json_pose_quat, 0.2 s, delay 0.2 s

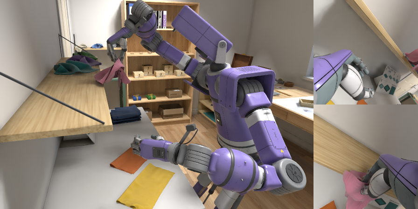R 512 -64 1316, 0 -1 -100, 99 -15 0, 0, tips 12 35 125, 22 49 125, 1 51 126, -13 48 122. L 449 201 1086, 0 -98 -20, -100 0 -1, 38, tips 15 -20 124, 21 -73 125, 4 -73 125, -13 -74 122. Base. Camera 604 884 1460, -26 -91 -33, -96 27 2
{"right": {"position": [0.512, -0.064, 1.316], "rotation": [0.006, 0.758, 0.653, -0.004], "gripper": 0.000, "thumb": [0.012, 0.035, 0.125], "index": [0.022, 0.049, 0.125], "middle": [0.001, 0.051, 0.126], "ring": [-0.013, 0.048, 0.122]}, "left": {"position": [0.449, 0.201, 1.086], "rotation": [0.446, 0.545, -0.550, 0.449], "gripper": 0.038, "thumb": [0.015, -0.020, 0.124], "index": [0.021, -0.073, 0.125], "middle": [0.004, -0.073, 0.125], "ring": [-0.013, -0.074, 0.122]}, "base": [0.000, 0.000, 0.000]}

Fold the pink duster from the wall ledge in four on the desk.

{"right": {"position": [0.508, -0.062, 1.313], "rotation": [-0.002, 0.769, 0.639, 0.000], "thumb": [0.020, 0.074, 0.105], "index": [0.018, 0.027, 0.114], "middle": [0.005, 0.039, 0.120]}, "left": {"position": [0.448, 0.201, 1.080], "rotation": [0.453, 0.540, -0.544, 0.456], "middle": [0.004, -0.074, 0.125]}}
